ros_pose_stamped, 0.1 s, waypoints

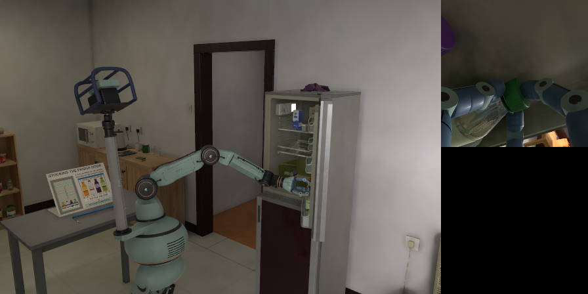R -689 -563 1126, -96 -25 -10, -27 83 49, 20, tips 0 -19 145, 13 7 146, -18 11 146. Base. Camera -1555 1153 1761, 64 -74 -21, -75 -66 0
pose: {position: {x: -0.6886, y: -0.5631, z: 1.1259}, orientation: {x: 0.278, y: -0.688, z: -0.087, w: 0.664}}
gripper: {position: 0.0203}
thumb: {thumb_x: 0.0000, thumb_y: -0.0190, thumb_z: 0.1455}
index: {index_x: 0.0126, index_y: 0.0072, index_z: 0.1463}
middle: {middle_x: -0.0178, middle_y: 0.0109, middle_z: 0.1461}
base: {forward: 0.0000, left: 0.0000, turn_left: 0.000}

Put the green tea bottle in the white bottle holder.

pose: {position: {x: -0.6884, y: -0.5629, z: 1.1182}, orientation: {x: 0.276, y: -0.685, z: -0.087, w: 0.669}}
gripper: {position: 0.0056}
thumb: {thumb_x: 0.0010, thumb_y: 0.0012, thumb_z: 0.1353}
index: {index_x: -0.0110, index_y: -0.0060, index_z: 0.1304}
middle: {middle_x: 0.0091, middle_y: -0.0032, middle_z: 0.1292}
base: {forward: -0.0003, left: -0.0003, turn_left: 0.000}
